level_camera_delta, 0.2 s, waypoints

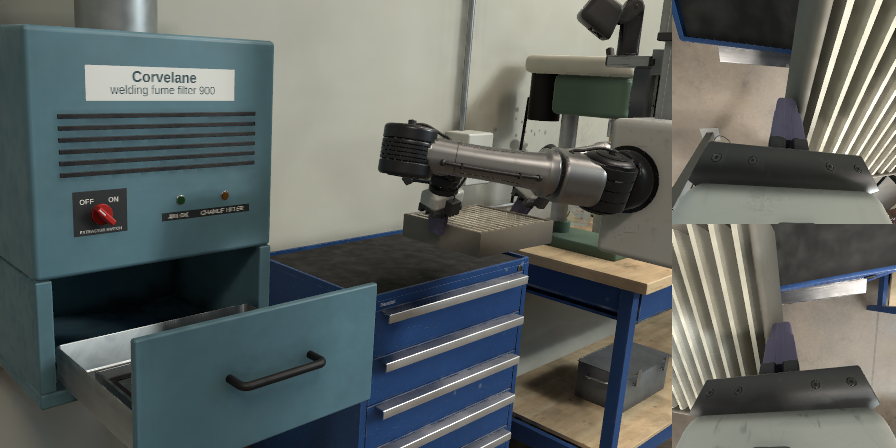R 502 375 1852, -41 88 25, 72 14 68, 0. L 260 376 1658, -4 95 30, 79 -15 59, 0. Base. Camera 550, 1 22 98, 100 -4 0

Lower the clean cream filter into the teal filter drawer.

R496476497500499501500 L505476504501501499500 B500500500
